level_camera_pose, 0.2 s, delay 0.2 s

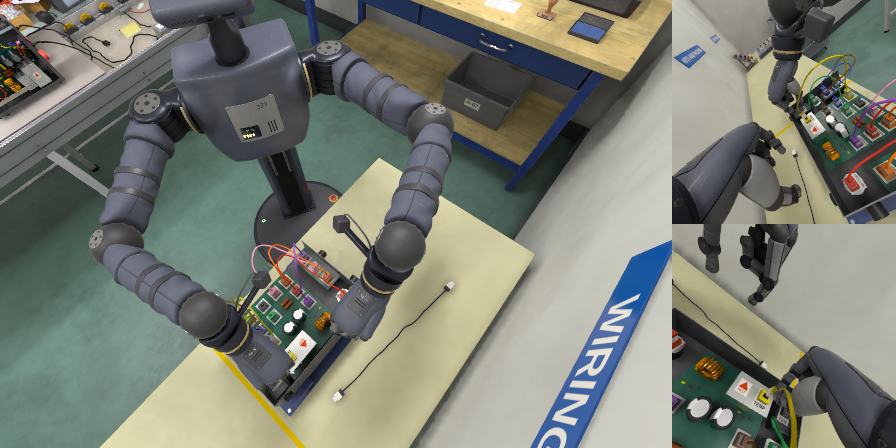R -164 687 26, 0 100 -1, 75 -1 -66, 0, tips 15 40 125, 16 54 126, 7 45 63, -10 43 56, -22 42 51. L -21 624 100, 0 100 0, 66 0 75, 32, tips 15 -14 124, 15 -79 125, 6 -43 74, -10 -40 66, -22 -39 60. Base. Camera 862, -7 90 43, 100 8 0
R459672256500600499575499434000t500500500i500500500m500500500r500500500l500500500 L495656275500600500566500575032t500500500i500500500m500500500r500500500l500500500 B500500500

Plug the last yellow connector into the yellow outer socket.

R458675256503600498576496435000t501512496i502487495l501499501 L501661278500600499555500584032m499499500
